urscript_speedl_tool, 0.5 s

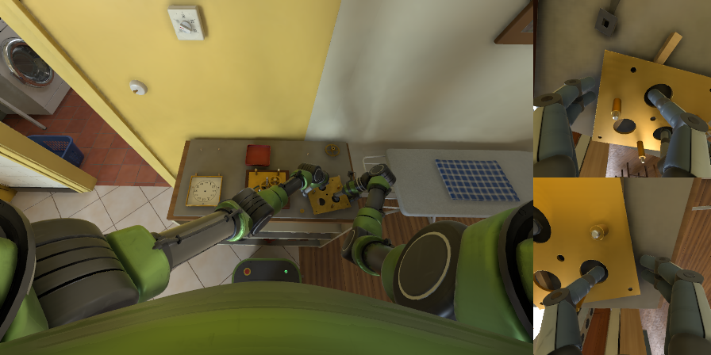R 374 923 357, -1 100 0, 100 1 8, 50, tips 0 -34 145, 12 33 146, -12 34 147. L 229 922 398, -1 100 0, 94 1 35, 74, tips 0 46 146, 12 -45 147, -12 -45 147. Base. Head 0 63. Camera 953, 0 89 45, 100 0 0

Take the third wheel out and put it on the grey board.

speedl(in_tool([0.000, -0.002, 0.000, 0.00, 0.00, 0.00]), a=5) # right
rq_move(153) # right
set_thumb([0.000, 0.000, 0.000]) # right
set_index([0.000, 0.000, 0.000]) # right
set_middle([0.000, 0.000, 0.000]) # right
speedl(in_tool([0.000, -0.003, -0.003, 0.00, 0.00, 0.00]), a=5) # left
rq_move(104) # left
set_thumb([0.000, 0.000, 0.000]) # left
set_index([0.000, 0.000, 0.000]) # left
set_middle([0.000, 0.000, 0.000]) # left
set_base([0.000, 0.000, 0.000])
set_head([0.00, 0.00])
